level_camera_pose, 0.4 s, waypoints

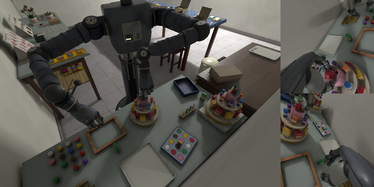R -246 545 330, 0 100 0, 96 0 -29, 24, tips 15 27 125, 24 67 125, 6 66 125, -10 40 66, -22 39 59. L -9 543 500, -1 100 0, -7 0 100, 33, tips 15 -23 124, 24 -71 125, 6 -71 125, -10 -40 63, -22 -40 57. Base. Camera 740, -4 73 69, 100 5 0
R438636332500600500596500471024t500500500i500500500m500500500r500500500l500500500 L498636375499600500493500600033t500500500i500500500m500500500r500500500l500500500 B500500500

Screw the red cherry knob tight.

Rt500500499 L498635375500600500426500567028t500497500i499504500m500504500r500500502l500500502
